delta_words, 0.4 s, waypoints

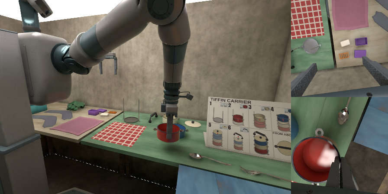R 120 320 588, 0 100 0, -11 0 -99, 4. L -316 50 1143, 0 100 0, -96 0 29, 128. Base. Camera 437, 0 22 98, 100 -2 0

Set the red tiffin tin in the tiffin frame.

R left 1 up 1 tipaway 0 close 4 L left 1 tipaway 0 B500497497
